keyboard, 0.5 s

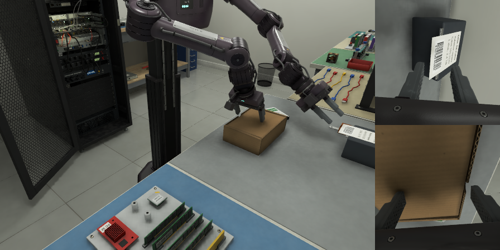R 236 442 843, 32 88 35, -77 2 64, 90. L 509 411 772, 65 54 -53, 42 -84 -34, 36. Base. Camera 520, 0 50 87, 100 0 0

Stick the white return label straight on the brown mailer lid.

R> r21 s49 i8 e1 l6 x46 L> d16 f16 s16
